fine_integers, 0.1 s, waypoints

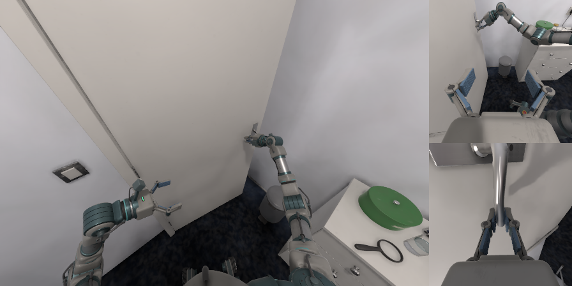R 752 -360 1015, 77 34 -54, -50 -21 -84, 15. L 368 78 1170, 37 -87 -33, -92 -39 1, 96. Base. Camera 95 -18 1664, 71 -13 -69, -18 -98 0
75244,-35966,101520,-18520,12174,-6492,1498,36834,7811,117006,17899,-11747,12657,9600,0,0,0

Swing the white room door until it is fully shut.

74278,-36291,101819,-18265,12355,-6457,0,36774,7890,116981,17879,-11743,12680,9600,444,-115,61
